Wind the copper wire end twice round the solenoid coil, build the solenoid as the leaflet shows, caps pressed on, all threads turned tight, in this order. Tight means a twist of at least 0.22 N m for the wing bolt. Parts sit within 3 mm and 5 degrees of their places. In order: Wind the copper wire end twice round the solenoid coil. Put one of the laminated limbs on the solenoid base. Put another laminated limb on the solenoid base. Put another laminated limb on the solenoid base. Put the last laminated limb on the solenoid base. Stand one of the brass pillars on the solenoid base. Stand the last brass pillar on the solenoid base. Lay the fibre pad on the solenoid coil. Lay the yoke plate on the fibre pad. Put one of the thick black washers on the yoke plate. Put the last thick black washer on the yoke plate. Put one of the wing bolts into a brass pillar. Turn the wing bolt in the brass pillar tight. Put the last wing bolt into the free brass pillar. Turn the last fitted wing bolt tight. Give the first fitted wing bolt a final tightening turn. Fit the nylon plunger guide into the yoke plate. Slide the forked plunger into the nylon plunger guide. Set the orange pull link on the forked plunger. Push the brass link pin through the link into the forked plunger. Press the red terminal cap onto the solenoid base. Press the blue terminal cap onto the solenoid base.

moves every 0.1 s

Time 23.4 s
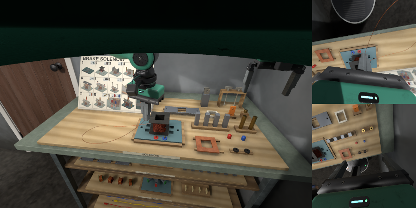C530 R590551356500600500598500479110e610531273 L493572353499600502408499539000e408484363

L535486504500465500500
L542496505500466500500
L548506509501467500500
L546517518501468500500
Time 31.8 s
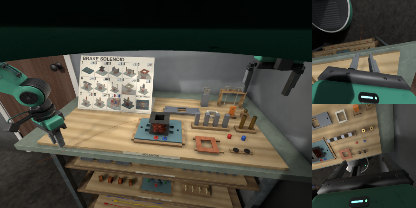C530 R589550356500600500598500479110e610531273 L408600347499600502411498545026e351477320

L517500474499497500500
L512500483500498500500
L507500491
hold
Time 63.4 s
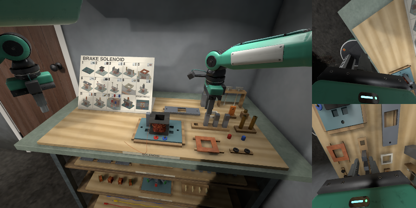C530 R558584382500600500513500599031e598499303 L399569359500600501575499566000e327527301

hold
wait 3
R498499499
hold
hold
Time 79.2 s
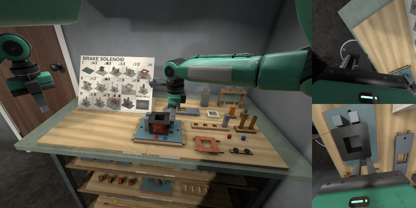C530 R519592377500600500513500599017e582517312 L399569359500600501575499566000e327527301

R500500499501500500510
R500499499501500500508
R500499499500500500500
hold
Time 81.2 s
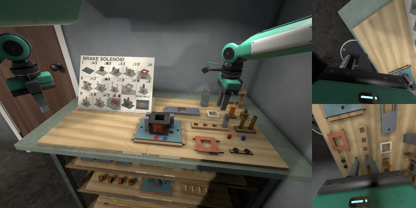C530 R572577379500600500513500599030e605486299 L399569359500600501575499566000e327527301

R528514499
R514514499
R503511499
R499505499
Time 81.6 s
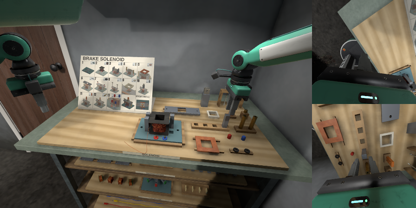C530 R580584379500600501513499599030e605487299 L399569359500600501575499566000e327527301

hold
R499499499
hold
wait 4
R499508500
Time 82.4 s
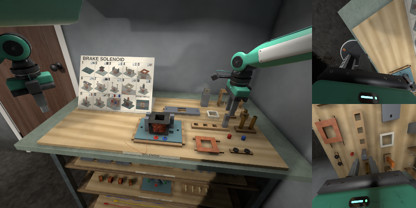C530 R580584379500600501513499599030e605487299 L399569359500600501575499566000e327527301

R499517501500499499500
R499519500
R499515500
R499508499
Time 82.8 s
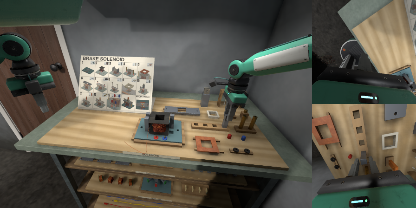C530 R580591379501600500513500599030e602493300 L399569359500600501575499566000e327527301

hold
hold
R499498499500500500470
hold
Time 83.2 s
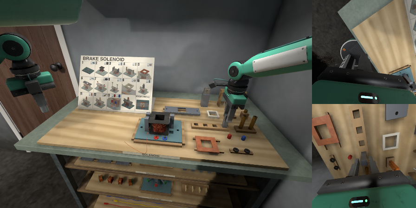C530 R580593379501600500513500599020e602493300 L399569359500600501575499566000e327527301

hold
hold
R499497499
R499489499
R497479499
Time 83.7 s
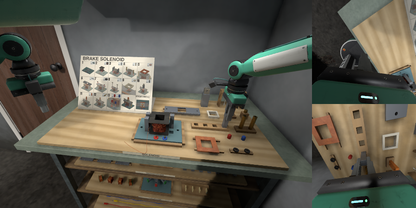C530 R580591379501600500513500599017e602492300 L399569360500600501575499566000e327527301

R484472497
R468469494
R458470492
R453474492
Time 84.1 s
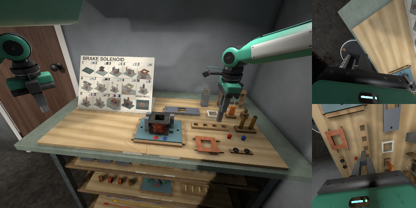C530 R568579377501600501513499599017e605487299 L399569359500600501575499566000e327527301

R452476492
R452476492
R452476492
R452476492
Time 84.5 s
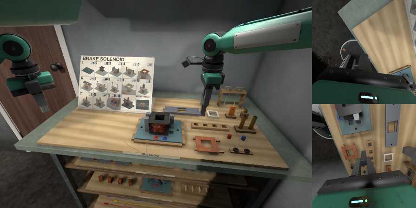C530 R547569374501600500513499599017e602491302 L399569359500600501575499566000e327527301

R451476491
R451478491
R453490492
R456505493
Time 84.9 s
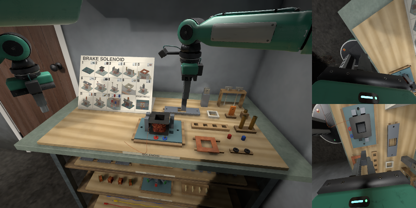C530 R526561370501600500513500599017e595501309 L399569359500600501575499566000e327527301

R471526495
R487542497
R496547497
R499543498
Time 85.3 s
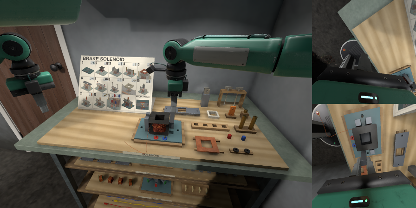C530 R518577369501600500513500599017e588511309 L399569360500600501575499566000e327527301

R500530499
R500517498
R500507499
hold
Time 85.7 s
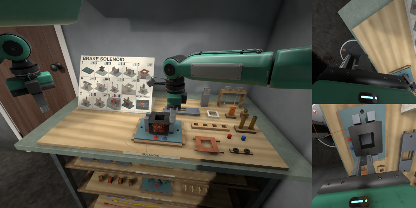C530 R518587369501600500513500599017e586514308 L399569359500600501575499566000e327527301

hold
hold
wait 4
R500501499
R500504499500501500500
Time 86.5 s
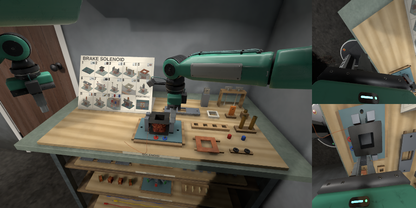C530 R518588369501600500513500599017e586514308 L399569359500600501575499566000e327527301

R499505499
R499504499
hold
hold
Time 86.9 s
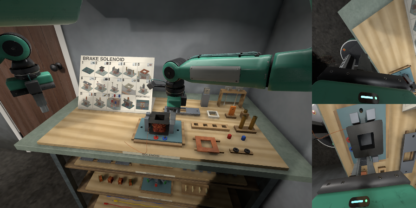C530 R518590369501600500513500599017e585515308 L399569359500600501575499566000e327527301

R500499499
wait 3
R499501499
R499503499
R499504499
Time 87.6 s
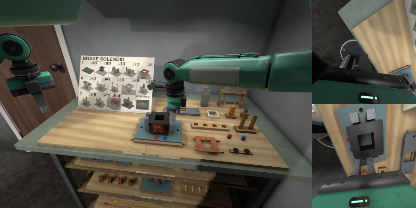C530 R518591369501600500513500599017e585516308 L399569359500600501575499566000e327527301

R500503499
hold
R500500499501500500510
R500500499501500500508
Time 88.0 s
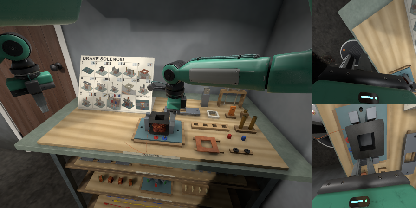C530 R518592369501600500513499599017e585516308 L399569359500600501575499566000e327527301

hold
R500500499
R499498499
R499489499
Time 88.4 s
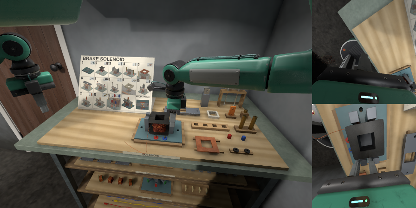C530 R518591369501600501513499599025e585516308 L399569359500600501575499566000e327527301

R500478499
R503464499
R508455500
R522460501
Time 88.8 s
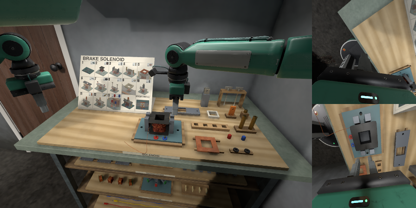C530 R519577369501600501513499599025e589510309 L399569359500600501575499566000e327527301

R536472502
R546488503e523470486
R551501502499500500503e520472484
R553506503
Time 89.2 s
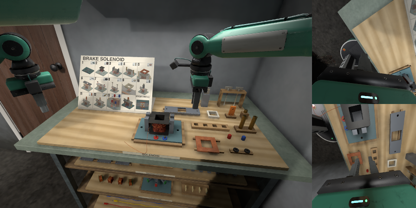C530 R542571371501600500513500599028e599497303 L399569359500600501575499566000e327526301

R552507504
R552508504
R552507503
R552507503
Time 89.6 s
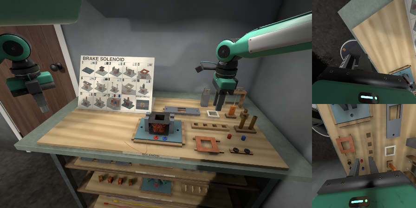C530 R565575374501600500513500599028e606485298 L399569359500600501575499566000e327526301

R551507503501500500503
R551507503
R551507503500500500500
R547508503
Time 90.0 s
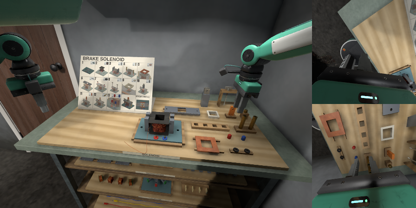C530 R588579376500600500513500599031e608479296 L399569359500600501575499566000e327526301

R540509502
R523511501
R507511499
R499506499
